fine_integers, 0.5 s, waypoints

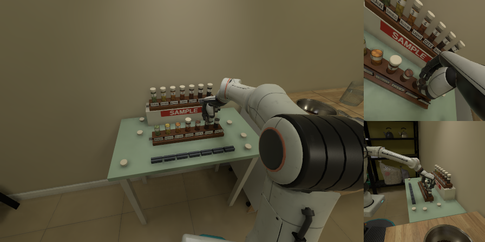R 702 101 101, 1 0 -100, 95 31 1, 23, tips 21 43 176, 34 87 178, 9 87 177, -14 60 79, -31 60 72. Base. Head 7 38. Camera 27 168 614, 78 10 -62, 13 -99 0
70237,10120,10124,18408,25335,32,2265,2135,4327,17603,3350,8697,17790,879,8747,17745,-1439,6009,7947,-3137,5962,7193,0,0,0,1305,6690

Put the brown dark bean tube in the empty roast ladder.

70258,10069,10144,18409,25335,28,2883,2117,3920,17643,3380,9034,17811,881,9013,17772,-1439,5909,7947,-3059,5914,7253,2,-7,0,1301,6693
